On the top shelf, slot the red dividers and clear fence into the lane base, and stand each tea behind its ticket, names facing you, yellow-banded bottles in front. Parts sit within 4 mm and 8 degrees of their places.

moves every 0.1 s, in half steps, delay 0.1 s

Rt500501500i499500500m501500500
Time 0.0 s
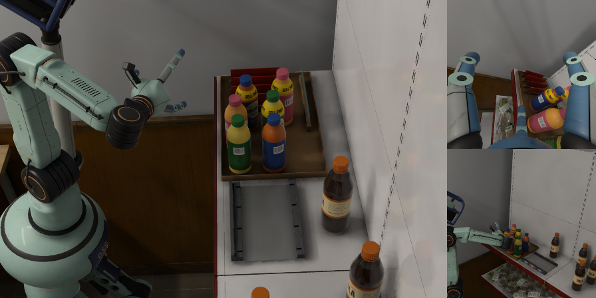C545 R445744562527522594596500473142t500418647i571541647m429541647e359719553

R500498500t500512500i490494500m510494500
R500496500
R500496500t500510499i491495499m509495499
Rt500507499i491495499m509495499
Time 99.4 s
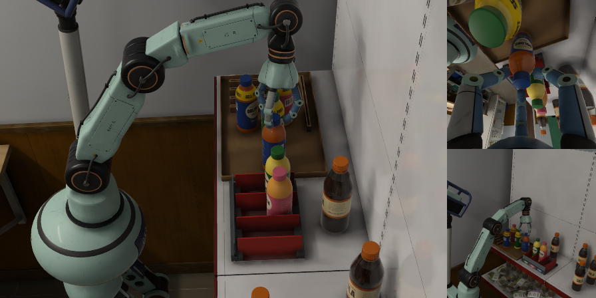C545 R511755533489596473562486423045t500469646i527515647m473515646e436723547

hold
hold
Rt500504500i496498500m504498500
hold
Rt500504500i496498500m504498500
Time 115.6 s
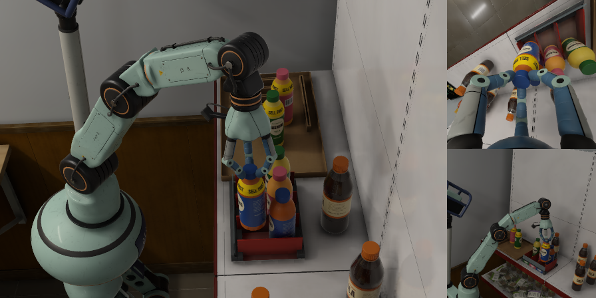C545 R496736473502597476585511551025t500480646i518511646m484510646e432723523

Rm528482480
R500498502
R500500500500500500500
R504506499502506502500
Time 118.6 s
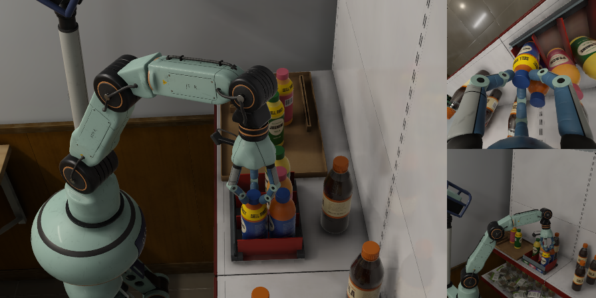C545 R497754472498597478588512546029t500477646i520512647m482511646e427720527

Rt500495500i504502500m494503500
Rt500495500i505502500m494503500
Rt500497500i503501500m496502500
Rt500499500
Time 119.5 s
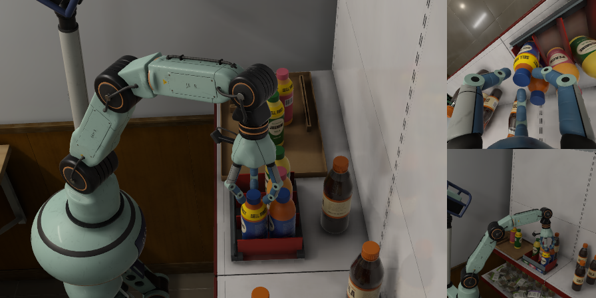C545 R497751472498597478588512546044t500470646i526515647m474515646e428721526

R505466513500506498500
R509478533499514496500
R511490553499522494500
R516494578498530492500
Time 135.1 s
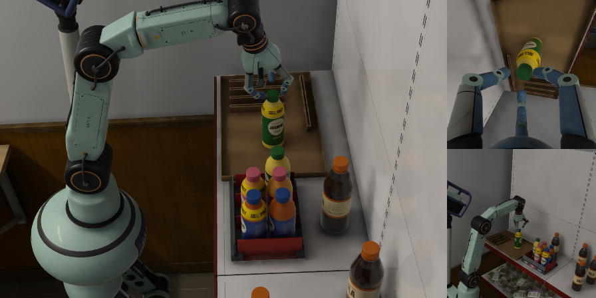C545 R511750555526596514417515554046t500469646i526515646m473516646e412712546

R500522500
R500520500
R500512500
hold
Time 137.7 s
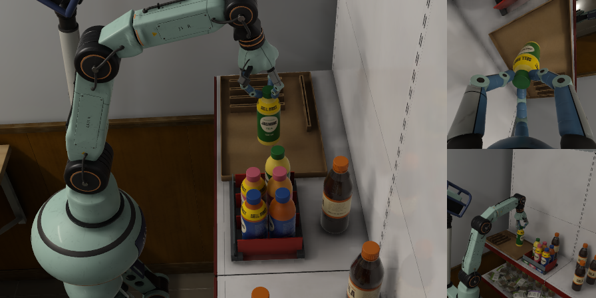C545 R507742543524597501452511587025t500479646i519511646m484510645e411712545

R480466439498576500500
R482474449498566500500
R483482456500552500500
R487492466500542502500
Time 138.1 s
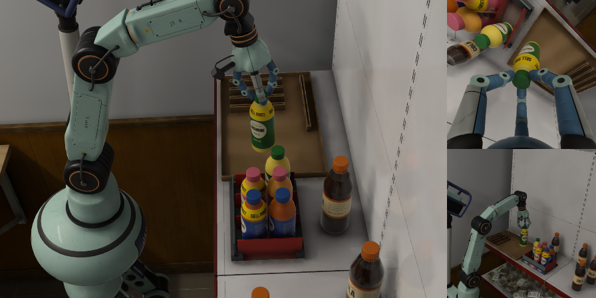C545 R503736531521597488501512599025t500479646i519511646m484510645e412712544

R489496467498540502500
R488498462498546500500
R482498449500560500500
R477498437500570500500
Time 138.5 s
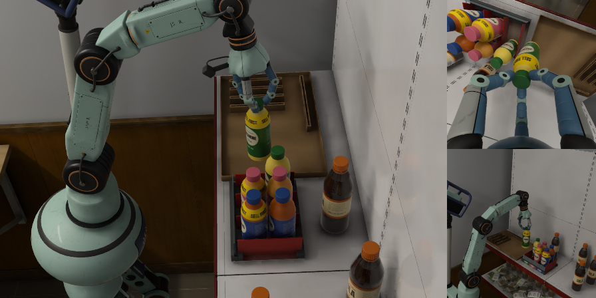C545 R500735522516597482535511593025t500479646i519511646m484510645e414713543

R478500433498572500500
R484502440498560500500
R492504451498540500500
R498504468500522500500
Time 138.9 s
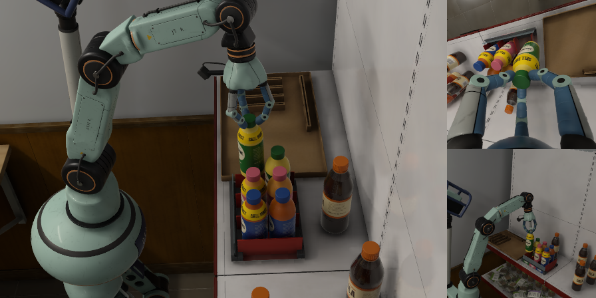C545 R496736509506597477574511567025t500479646i519511646m484510645e418714540

R499500486
hold
hold
Rt500524487m528484480
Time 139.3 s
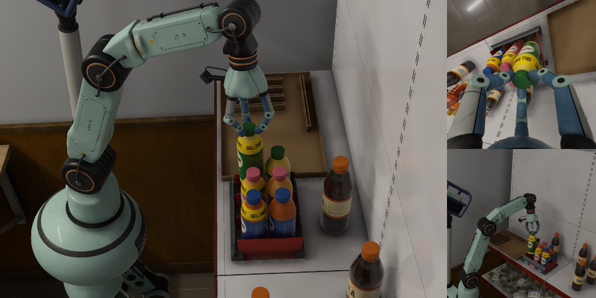C545 R496736506505597477578511562025t500479646i519511646m484510645e419715539

hold
R500504498500500502500
R501512494501504504500
R502516491501504504500
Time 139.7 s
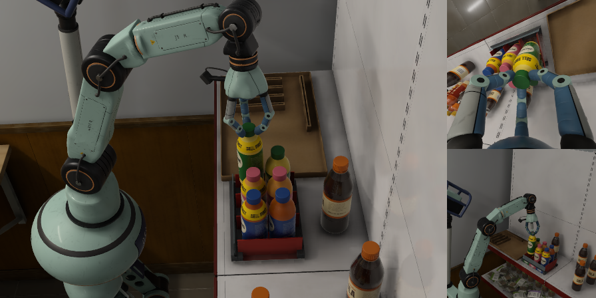C545 R496738505503597477578512561025t500479646i519511646m484510645e419715539

R503516495500502502500
R502520500
R500526502
R502532502
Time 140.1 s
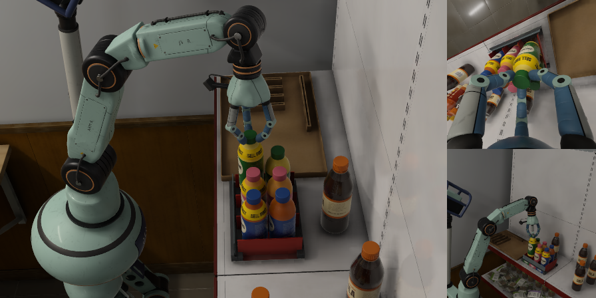C545 R497743504502597477579513561025t500479646i519511646m484510645e418715539

R504536501
R502534502
R500526500i469482478
R498522500
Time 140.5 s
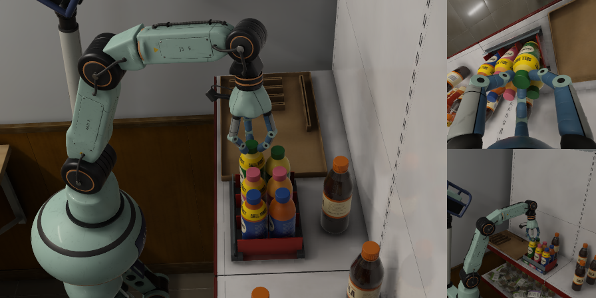C545 R497750504502597477579513561025t500479646i519511646m484510645e416714540

R498518500
R498514500
R500512500
R500508500
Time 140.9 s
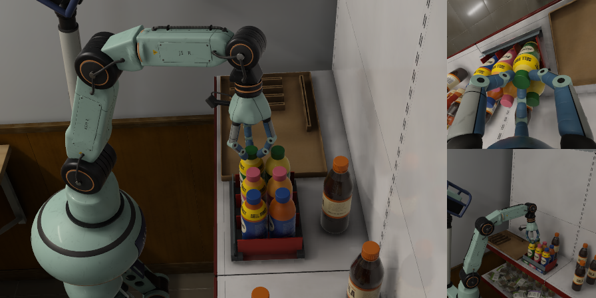C545 R497754504502597477579513561025t500479646i519511646m484510645e415713540

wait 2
R500504502t500519491i475486485m522488487
Rt500507497i491495496m508496496
Rt500499500i501500500m499500500
R500504500t500497500i503501500m498501500
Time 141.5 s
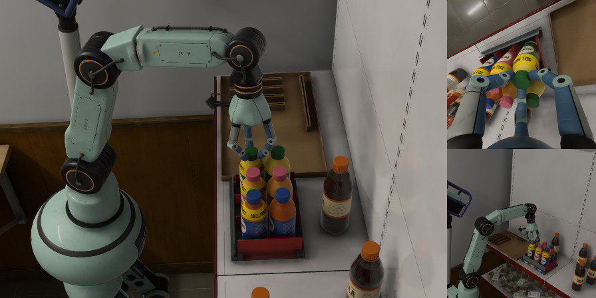C545 R497754505502597477579513561027t500478646i520512646m483510646e415713541

Rt500495500i504502500m497502500
Rt500497500
Ri501501500
Rt500499500i501500500m497502500
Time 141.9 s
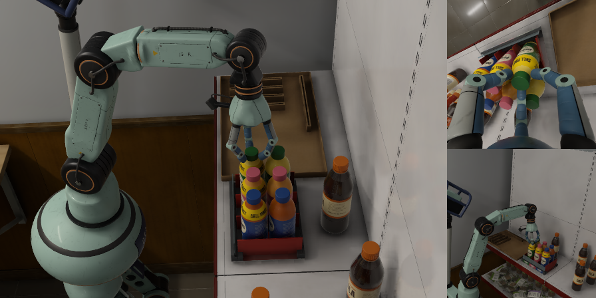C545 R497755505502597477579513561035t500474646i523514646m480512646e415713541

Rt500498500i501500500m496502500
Rm497502501
Rt500499501m498501501
Rt500499501
Rm499500500
R500496500t500494500i506503501m494503500
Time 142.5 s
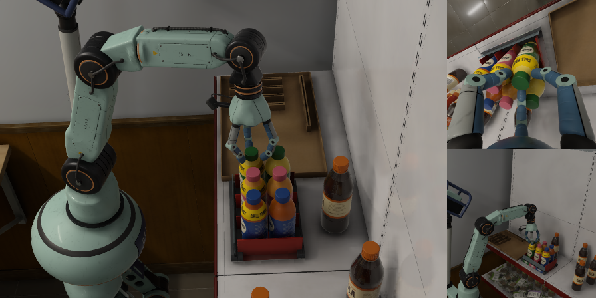C545 R497755505502597477579513561040t500472647i524514646m476514647e415713541

R500482500t500490500i509505501m491505500
R498466500
R487454498498498492500i505503500
R471450500496496482500
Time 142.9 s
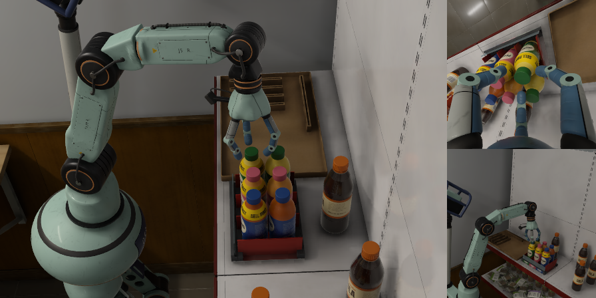C545 R496749504504597477578511561059t500462647i532518647m467519647e414713541

R443454501496494468500
R423464501494490458500
R413468501493488453500
R414472501492490451500
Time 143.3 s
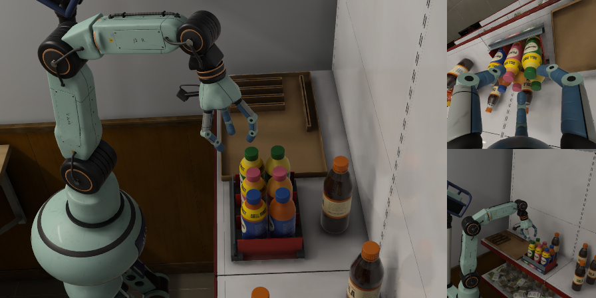C545 R482740504533591474574491566060t500462647i533519647m467519647e385709550

R433478501494492460500
R455484501495494473500
R479492498497498486500
hold
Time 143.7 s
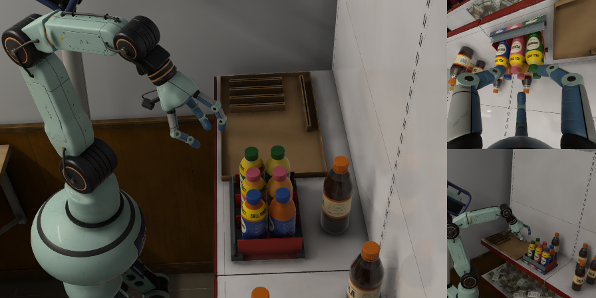C545 R472736504554580473568478570060t500462647i533519647m467519647e368713564

hold
hold
hold
hold
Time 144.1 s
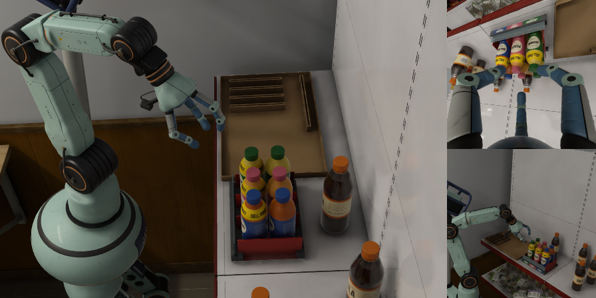C545 R472736504554580473568478570060t500462647i533519647m467519647e368713563

hold
hold
hold
hold
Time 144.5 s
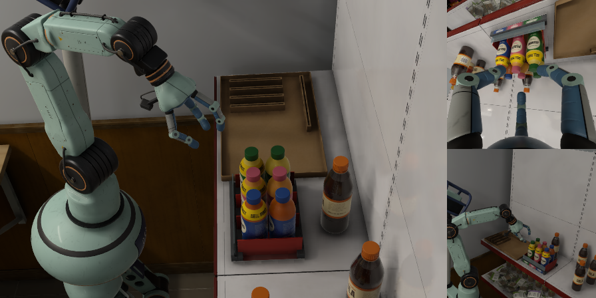C545 R472736504554580473568478570060t500462647i533519647m467519647e368713563

hold
hold
hold
hold
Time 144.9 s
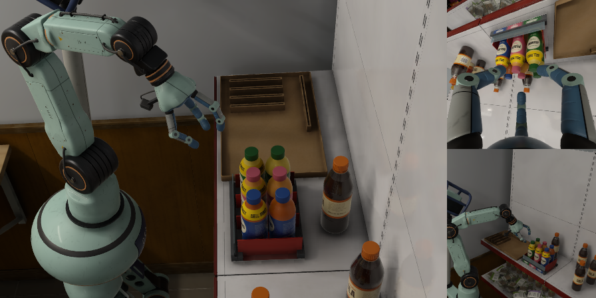C545 R472736504554580473568478570060t500462647i533519647m467519647e368713563

done
